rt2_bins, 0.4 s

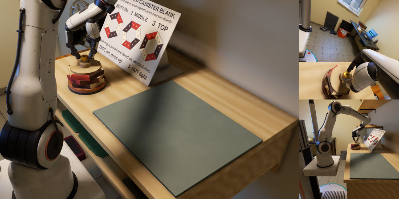R 384 378 129, -1 -1 -100, -81 59 0, 14, tips 23 41 177, 22 89 177, 9 63 99, -14 59 88, -30 57 80. Base. Camera -53 -600 661, 50 65 -57, 80 -60 2

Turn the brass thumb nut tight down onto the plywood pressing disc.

0 128 128 128 128 128 128 241 110 134 128 144 122 128 128 128 128 128 128 128 128 128 128 128 128 128
